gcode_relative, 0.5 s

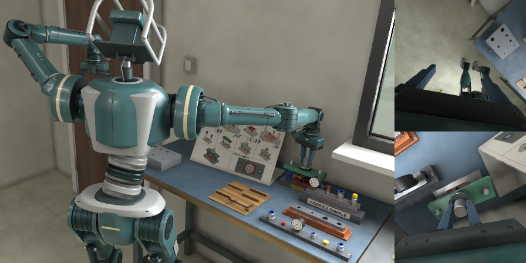R 397 -659 924, -1 0 -100, 67 74 0, 27. L 365 269 1160, 0 0 -100, 0 -100 0, 110. Base. Camera -1138 -439 1597, 92 15 -36, 18 -98 5

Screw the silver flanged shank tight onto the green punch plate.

T1 G91 G1 X-0.6 Y-0.2 Z-0.3 A-0.7 B0.3 C-63.5 S20.8
